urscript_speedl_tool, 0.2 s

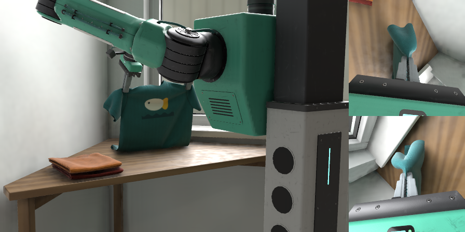R 53 85 1768, -23 91 35, 59 42 -69, 3. L -182 87 1609, -23 91 35, -41 -42 81, 3. Base. Camera 347, 0 12 99, 100 -1 0

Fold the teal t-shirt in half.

speedl(in_tool([-0.011, 0.117, 0.040, -0.03, 0.02, -0.07]), a=5) # right
rq_move(255) # right
speedl(in_tool([-0.014, -0.114, 0.036, 0.05, 0.00, 0.06]), a=5) # left
rq_move(251) # left
set_base([0.000, 0.000, 0.00])
